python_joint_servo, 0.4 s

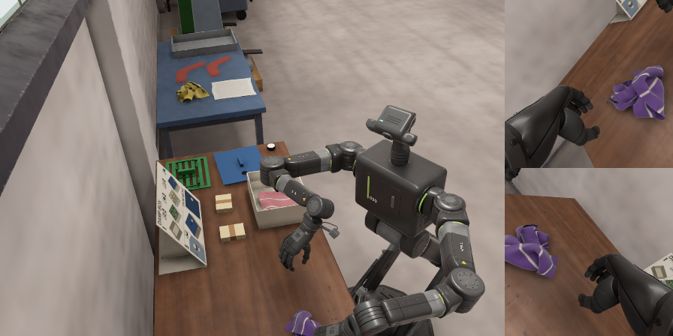R joints 97 22 -85 110 58 -96 91, 478 -23 173, 0 0 -100, 99 -12 0, 36, tips 15 22 124, 21 73 125, 4 72 125, -13 73 122, -28 75 109. L joints 91 44 -76 63 101 -68 -30, 629 279 172, 0 0 -100, -69 73 0, 36, tips 15 -21 124, 21 -72 125, 4 -72 125, -13 -72 122, -27 -75 109. Torso joints 264. Base. Camera 1168 802 1356, -45 -68 -58, -80 59 -7
right.servo_j([1.697, 0.385, -1.486, 1.911, 1.015, -1.684, 1.591])
right.gripper.move(0.036)
right.move_thumb(0.015, 0.022, 0.124)
right.move_index(0.021, 0.073, 0.125)
right.move_middle(0.004, 0.072, 0.125)
right.move_ring(-0.013, 0.073, 0.122)
right.move_little(-0.028, 0.075, 0.109)
left.servo_j([1.595, 0.771, -1.323, 1.101, 1.760, -1.186, -0.531])
left.gripper.move(0.036)
left.move_thumb(0.015, -0.021, 0.124)
left.move_index(0.021, -0.072, 0.125)
left.move_middle(0.004, -0.072, 0.125)
left.move_ring(-0.013, -0.072, 0.122)
left.move_little(-0.027, -0.075, 0.109)
torso.move(0.264)
base.move(0.000, 0.000, 0.000)

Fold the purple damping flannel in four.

right.servo_j([1.696, 0.387, -1.486, 1.912, 1.015, -1.683, 1.591])
right.move_index(0.021, 0.072, 0.125)
right.move_middle(0.004, 0.073, 0.125)
right.move_ring(-0.013, 0.072, 0.122)
right.move_little(-0.029, 0.074, 0.110)
left.servo_j([1.579, 0.745, -1.317, 1.077, 1.768, -1.181, -0.596])
left.gripper.move(0.031)
left.move_thumb(0.015, -0.026, 0.124)
left.move_index(0.021, -0.068, 0.125)
left.move_middle(0.004, -0.068, 0.125)
left.move_ring(-0.013, -0.067, 0.122)
left.move_little(-0.027, -0.071, 0.109)
